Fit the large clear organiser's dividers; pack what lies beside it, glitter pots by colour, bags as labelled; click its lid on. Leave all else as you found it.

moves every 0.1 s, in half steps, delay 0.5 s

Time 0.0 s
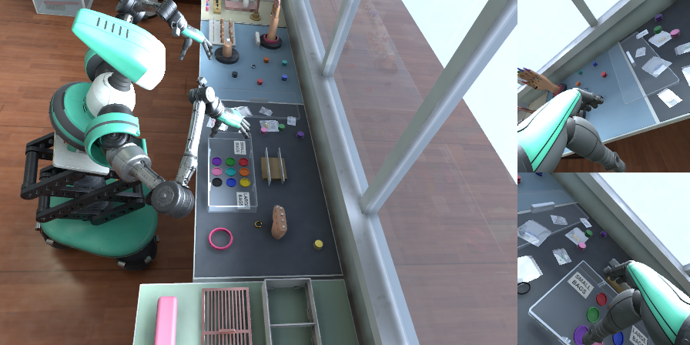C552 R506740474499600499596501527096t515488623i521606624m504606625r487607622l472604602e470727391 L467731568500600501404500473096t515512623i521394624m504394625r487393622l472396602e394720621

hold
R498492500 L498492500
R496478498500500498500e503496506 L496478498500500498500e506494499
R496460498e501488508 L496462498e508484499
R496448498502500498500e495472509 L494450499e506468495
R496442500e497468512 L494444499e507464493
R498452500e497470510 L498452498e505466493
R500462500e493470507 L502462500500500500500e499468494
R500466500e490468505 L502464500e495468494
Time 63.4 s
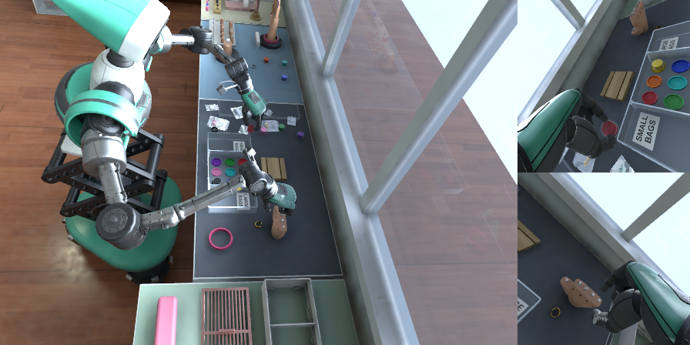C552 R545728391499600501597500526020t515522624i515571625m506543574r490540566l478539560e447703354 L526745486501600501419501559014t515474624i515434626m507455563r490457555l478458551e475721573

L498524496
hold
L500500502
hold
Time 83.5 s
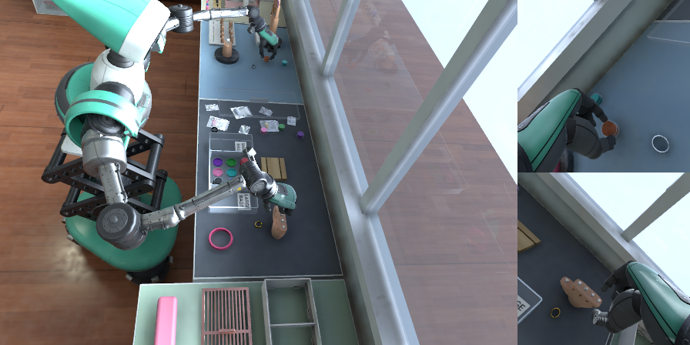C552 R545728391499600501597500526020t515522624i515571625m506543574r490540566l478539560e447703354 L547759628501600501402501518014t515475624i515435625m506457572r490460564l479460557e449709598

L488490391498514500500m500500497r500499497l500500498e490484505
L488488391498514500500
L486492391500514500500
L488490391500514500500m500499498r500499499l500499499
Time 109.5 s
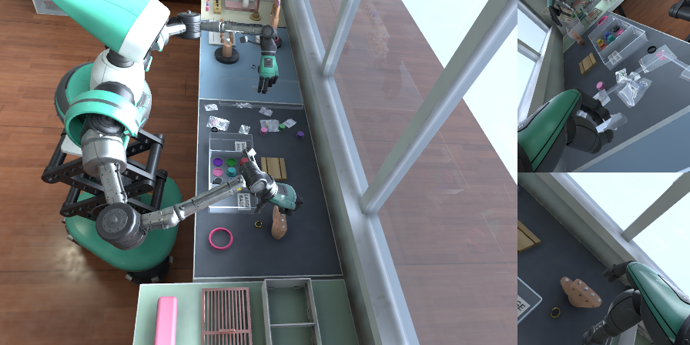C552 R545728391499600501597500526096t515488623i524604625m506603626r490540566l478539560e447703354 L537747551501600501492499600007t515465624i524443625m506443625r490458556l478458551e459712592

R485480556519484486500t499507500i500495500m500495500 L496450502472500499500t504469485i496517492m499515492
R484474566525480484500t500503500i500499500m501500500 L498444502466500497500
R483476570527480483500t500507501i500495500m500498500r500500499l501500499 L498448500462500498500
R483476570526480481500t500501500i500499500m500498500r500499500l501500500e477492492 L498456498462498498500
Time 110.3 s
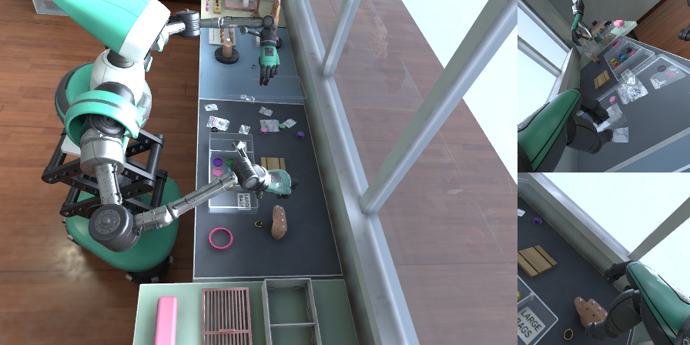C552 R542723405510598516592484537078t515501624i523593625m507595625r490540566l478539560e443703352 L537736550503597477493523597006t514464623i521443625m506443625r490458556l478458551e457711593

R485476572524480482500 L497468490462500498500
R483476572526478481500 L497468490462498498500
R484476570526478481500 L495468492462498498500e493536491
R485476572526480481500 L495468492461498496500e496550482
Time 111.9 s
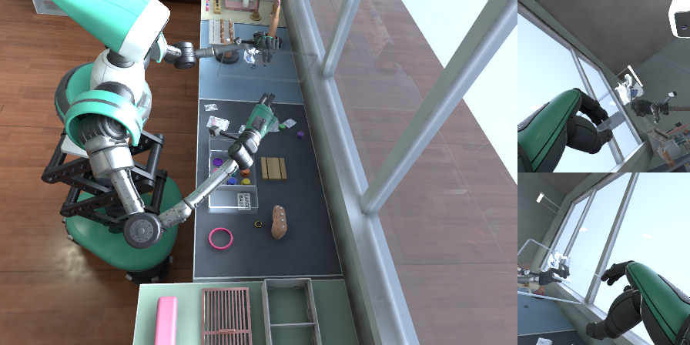C552 R530701469519547586535415539075t515502624i523592625m506592625r490540566l479539560e454729366 L535706540511523403497597522006t514464624i520443625m503444625r490458556l478458551e454740580

R487476574525480484500e525522598
R488478565521482486500
R491484549515486489500 Li496514494m498516491
R493492531509492491500
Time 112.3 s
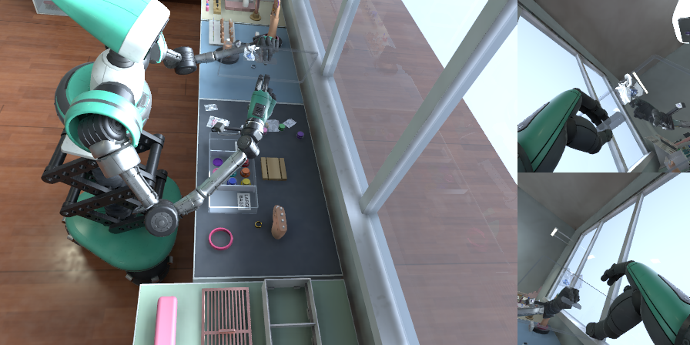C552 R528696485510528596517405526075t515502624i523592625m506592625r490540566l479539560e462743385 L535705539511517402498599517006t514464624i520443625m503444625r490458556l478458551e454743576

R497496512
Lt505470486
hold
hold
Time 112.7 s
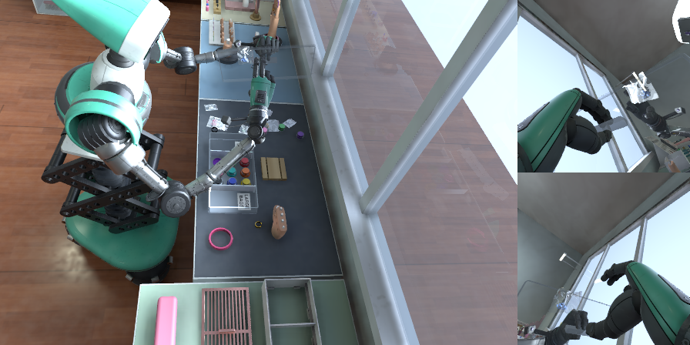C552 R525691501497510599502401510075t515502624i523592625m506592625r490540566l479539560e468749409 L535705539511517402498599517005t512464623i524445625m508442626r490458556l478458551e454743575

hold
Lt506470486m497517491
R498498500
hold
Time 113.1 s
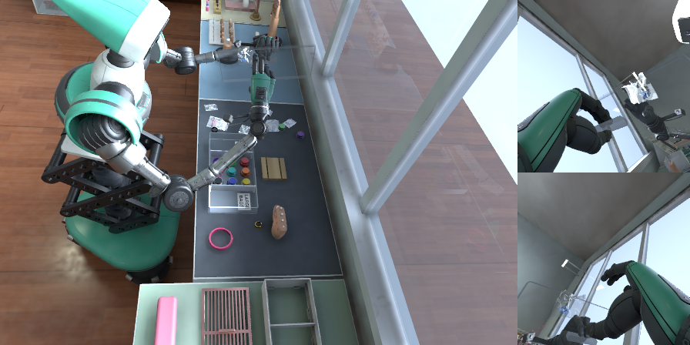C552 R524690503496508600500400508075t515502624i523592625m506592625r490540566l479539560e468749412 L535705539511517402498598517006t512464623i523445625m508442625r490458556l478458551e454743575

hold
hold
hold
hold
hold
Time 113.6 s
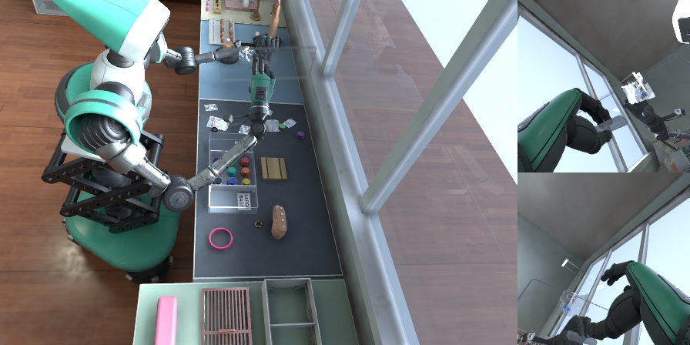C552 R524690503496508600500400508075t515502624i523592625m506592625r490540566l479539560e468749412 L535705539511517402498598517006t513464624i523444625m504443625r490458556l478458551e454743576

Lt506469486i497516493m501515492
hold
hold
hold
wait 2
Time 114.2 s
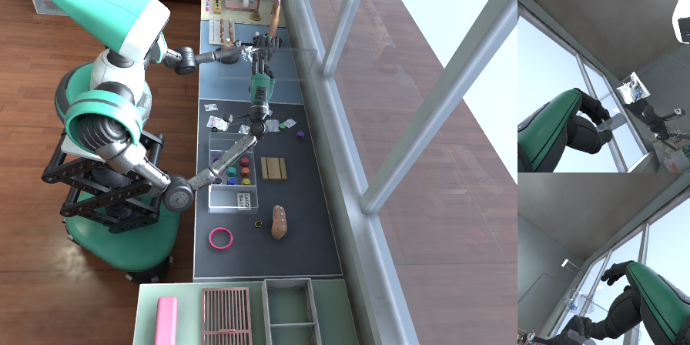C552 R524690503496508600500400508075t515502624i523592625m506592625r490540566l479539560e468749412 L535705539511517402498598517006t514464624i523444625m504443625r490458556l478458551e454743576

hold
R500500502
R498502516504498500500
R495504535506498501500
R495506549508496501500
R493506555510496501500
R493504553508498501500
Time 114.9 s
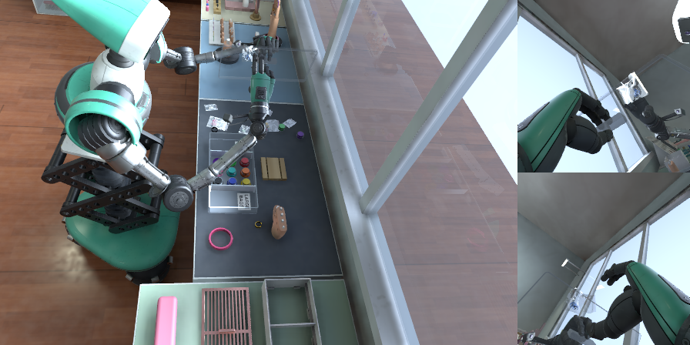C552 R524690503496508600500400508075t515502624i523592625m506592625r490540566l479539560e468749412 L535705539511517402498598517006t514465624i523444625m503444625r490458556l478458551e454743576

R494500547506498499500e501498536
R494496539e506492524 Lt504469485i497517492
R495494533e509490513
R496492526e511488507
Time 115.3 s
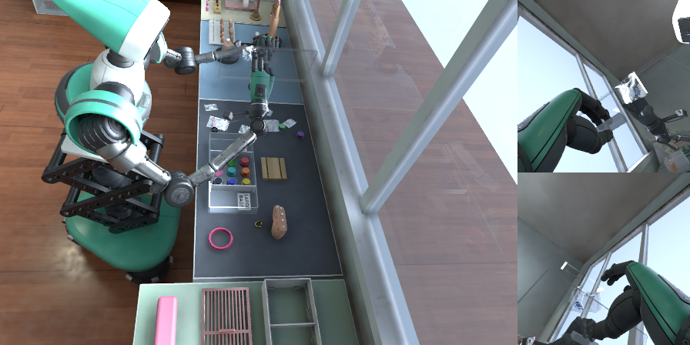C552 R524691509494504600500400504075t515502624i523592625m506592625r490540566l479539560e468750418 L535705539511517402498598517006t514465624i523444625m503444625r490458556l478458551e454743576

R496492524e511490505
R497494514e506494503
Re502498500
hold
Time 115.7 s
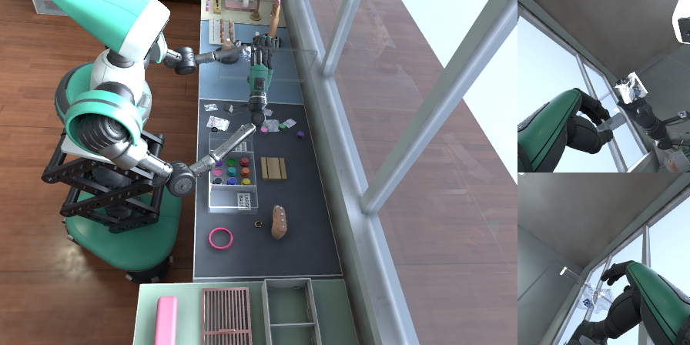C552 R523691520493499600500400499075t515502624i523592625m506592625r490540566l479539560e468750427 L535705539511517402498598517006t514465624i524444625m503444625r490458556l478458551e454743576

hold
hold
hold
R499504506t500502500i500499500m500499500
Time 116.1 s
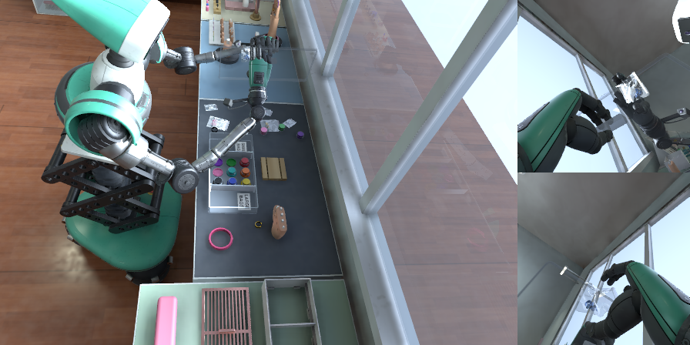C552 R522690525493500600500400500075t515502624i523592625m506592625r490540566l479539560e470748428 L535705539511517402498598517006t514465624i525445625m504444625r490458556l478458551e454743576

R497506512t500506500i500495500m500495500e502498502
R497500512t500506500e508494495
R499494506t500506500i500495500m500495500e509492493 Li495517492m502515491
R498488500t500505500i500495500m500495500e505494493
R499484494t500505500i500495500m500495500
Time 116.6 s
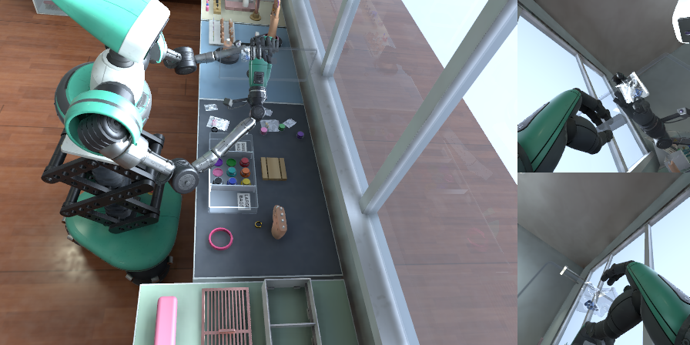C552 R522690525493500600500400500075t515502624i523592625m506592625r490540566l479539560e470747428 L535705539511517402498598517006t514465624i525445625m504444625r490458556l478458551e454743575

R499484492t500505500i500495500m500495500 Lm495512494
R499486490t500504500i500495500m500495500
R499490490t500504500i500495500m500495500
R501494488t500504500i500495500m500495500 Lt507468485i497516493m499515492
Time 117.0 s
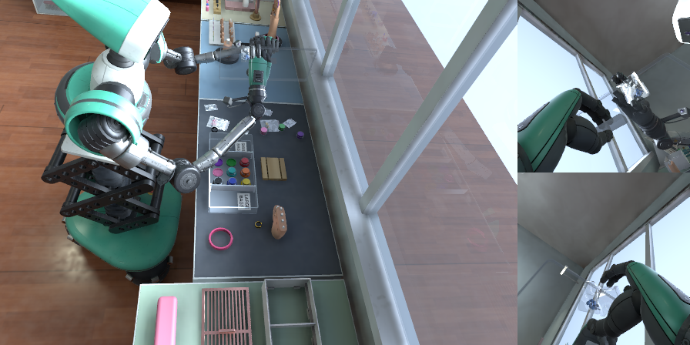C552 R522690527493499600500400499064t515508624i523586625m506587625r490540566l479539560e472747428 L535705539511517402498599517006t514465624i524445625m508444625r490458556l478458551e454743576

R501498488t500504500i500495500m500495500
R499502490t500504500i500495500m500495500
R499504494t500504500i500495500m500495500
R500506496t500504500i500495500m500495500
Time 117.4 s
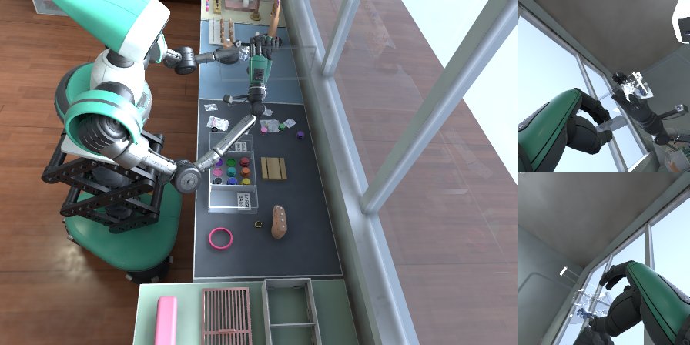C552 R522687525493500600500400500052t515513624i523580625m506580625r490540566l479539560e473746427 L535705539511517402498598517006t513465624i523445625m506443625r490458556l478458551e454743576

R500506496t500504500i500495500m500495500
R500506496t500504500i500495500m500495500
R498506498t500504500i500495500m500495500 Lt507468485i494516492
R498506500t500504500i500495500m500495500
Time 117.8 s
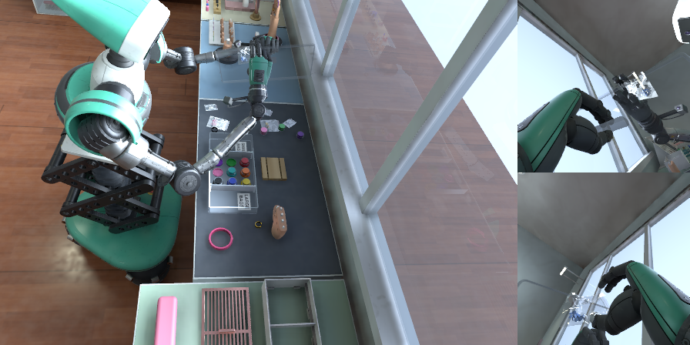C552 R522687523493500600500400500041t515518624i523574625m506574625r490540566l479539560e472746425 L535705539511517402498598517005t514465624i526446625m510443625r490458556l478458551e454743575

R498506500t500504500i500495500m500495500
R500506500t500504500i500495500m500495500
R500506500t500504500i500495500m500495500 Lt509467485i491515492
R500506500t500504500i500495500m500495500
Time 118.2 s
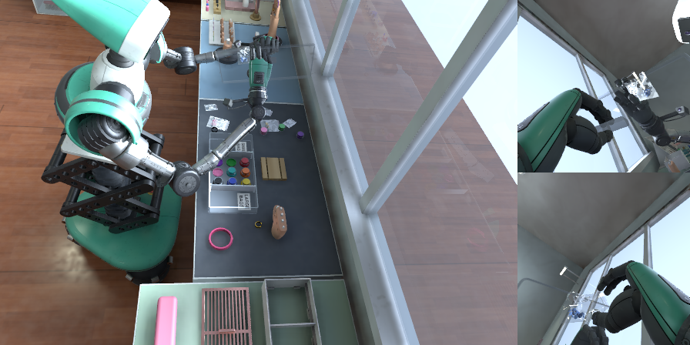C552 R522688522493499600500400499031t515522624i523568625m506568625r490540566l479539560e472747425 L535705539511517402498598517005t514465624i526446625m510443625r490458556l478458551e454743575

R498506500t500504500i500495500m500495500
R498506500t500504500i500494500m500495500
R498504500t500505500i500494500m500495500
R500504500t500505500i500494500m500495500 Lt509467484
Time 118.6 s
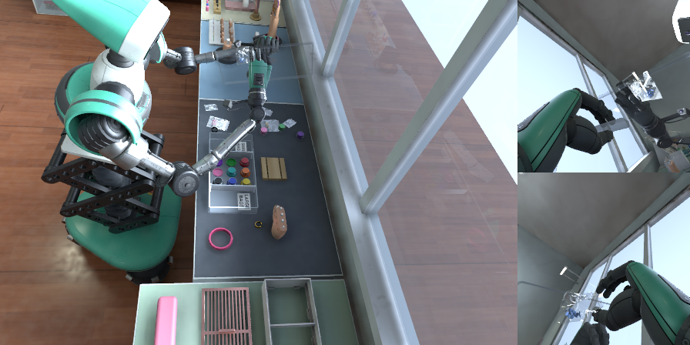C552 R522690522493499600500400499019t515527624i523561626m506561625r490540566l479539560e471747425 L535705539511517402498598517005t514466624i528448624m510443625r490458556l478458551e454743575

Rt500505500i500494499m500495500
R498502498t500505500i500494499m500494500
Rt500505500i500495499m500494500
R500500500t500505500 Lt510467484m495516492
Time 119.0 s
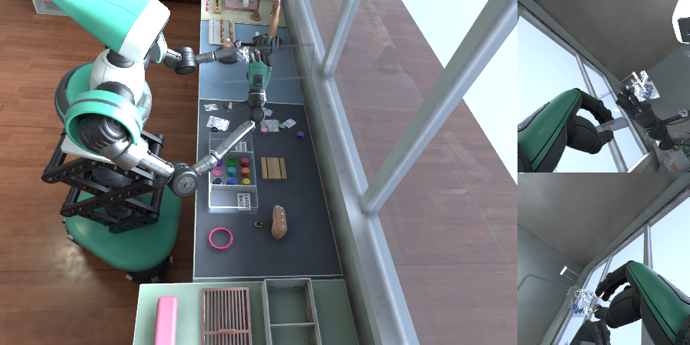C552 R522691522493499600500400499010t515531624i523556626m506556626r490540566l479539560e470748425 L535705539511517402498598517005t515466624i527447624m510443625r490458556l478458551e454743575

Rt500505500
Rt500506500
Rt500508499
Rt500508499
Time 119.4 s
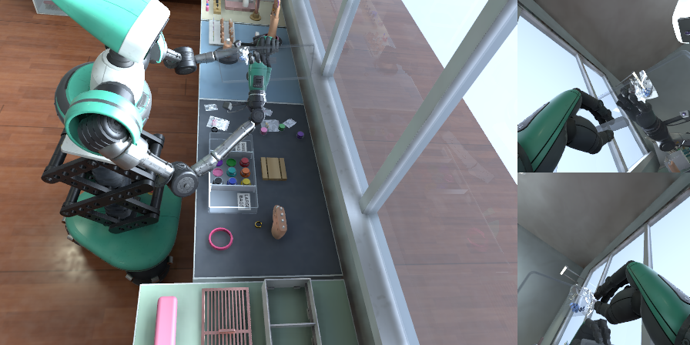C552 R522692522493499600500400499000t515537624i524549625m506550626r490540566l479539560e470748425 L535705539511517402498598517006t516466624i527447624m510443625r490458556l478458551e454743575

Rt501511496i499496498m499495497r500500499
Rt502523490i496490496m498489493r500500497l500500498 Li492518491m501513492
Rt504534483i494485493m498483490
Rt505536481i494485492m497483489r500500497l501500497
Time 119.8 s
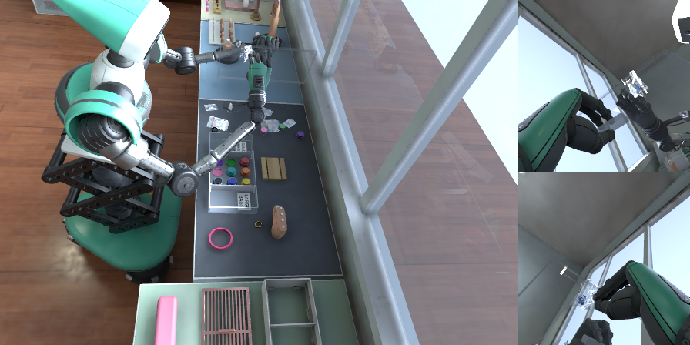C552 R522692522493499600500400499000t515539626i524547625m506548626r490540566l479539560e470748425 L535705539511517402498598517006t518467624i527446625m504445625r490458556l478458551e454743575

Rr500500497l501501497
Rr500500497
Rt504532482r500500497l500500498
Rr500500497l500500498
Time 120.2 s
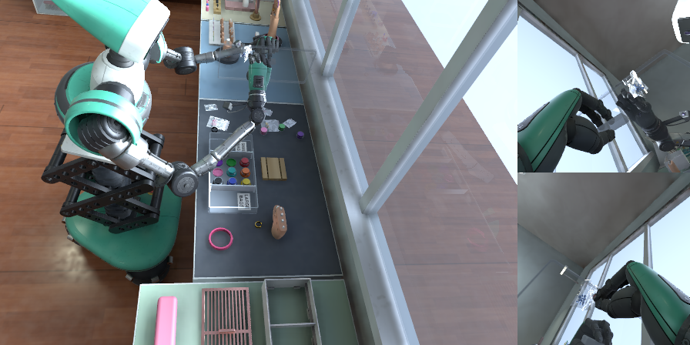C552 R522692522493499600500400499000t515541625i523546624m508547626r490540564l479539558e470748425 L535705539511517402498598517006t518467624i527446625m504445624r490458556l478458551e454743575

Rl500500498 Lt506466483i492519490
Rr500501497l500501498
Rt504531483l500501498
R498498498 Li495518491
R497498494r500501499
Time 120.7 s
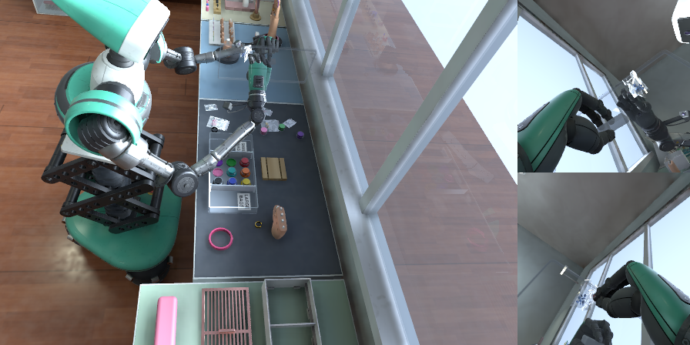C552 R522692522493499600500400499000t515544624i524547625m506546625r490540561l479540555e470748425 L535705539511517402498598517006t518467624i527446625m504445624r490458556l478458551e454743575

R499498490r500501499l500501499
R499498488
R499498488r500501499
R499498488r499501499
